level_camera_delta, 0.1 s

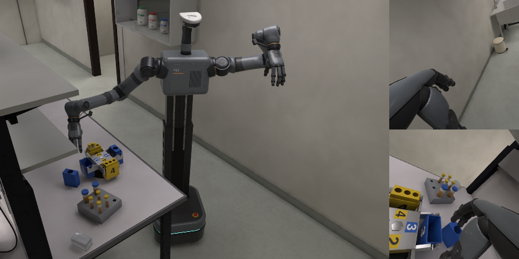R -581 1044 1435, 2 100 -2, 20 -2 -98, 63, tips 16 7 123, 27 86 125, 6 86 125, -13 40 66. L 411 580 1447, 0 100 0, -22 0 98, 96, tips 17 13 122, 29 -106 123, 6 -107 125, -18 -107 121. Base. Camera 1238, 3 53 85, 100 -6 0

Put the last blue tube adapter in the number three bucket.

R483507446501524501501t500499500i500501500m500501500r500500500 L500500500
